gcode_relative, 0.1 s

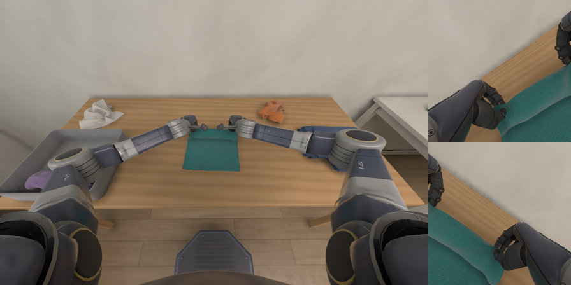R 646 -94 859, 24 9 -97, 97 2 24, 0, tips 17 43 122, 21 59 125, 4 58 125, -13 54 122, -28 56 109. L 648 105 859, 24 -10 -97, -97 3 -25, 3, tips 17 -40 122, 22 -58 125, 4 -59 125, -13 -54 122, -27 -55 109. Base. Head 0 52. Camera 110 0 1427, 62 0 -79, 0 -100 0

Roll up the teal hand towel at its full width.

T1 G91 G1 X-4.2 Y0.0 Z1.6 A0.4 B-3.3 C-0.3 S0.0
T2 G91 G1 X-3.7 Y-0.1 Z1.7 A-0.5 B-2.8 C0.7 S0.0
